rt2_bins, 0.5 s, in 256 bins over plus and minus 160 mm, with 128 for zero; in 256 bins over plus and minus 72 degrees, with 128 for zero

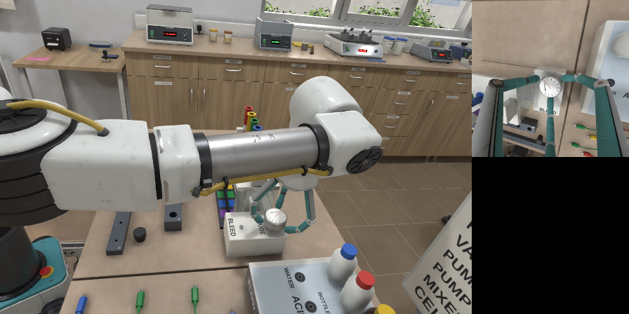R 572 -585 91, 10 19 -98, -78 -59 -19, 55, tips 0 -33 199, 30 17 199, -30 17 200. Base. Camera 213 -850 526, 54 64 -55, 80 -59 10

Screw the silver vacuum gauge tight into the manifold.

0 128 128 128 130 134 101 189 128 132 128 125 127 129 132 126 128 128 128 128
